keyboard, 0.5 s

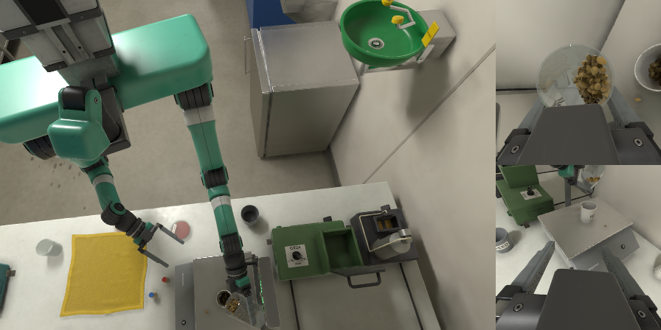R -267 1049 161, 75 49 -45, -51 0 -86, 80. L -6 1056 -34, 21 50 -84, -48 80 36, 71. Base. Camera 1273, 0 90 43, 100 0 0

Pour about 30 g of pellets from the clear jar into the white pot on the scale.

L> a35 r24 w58 k10 q6 j16 x5
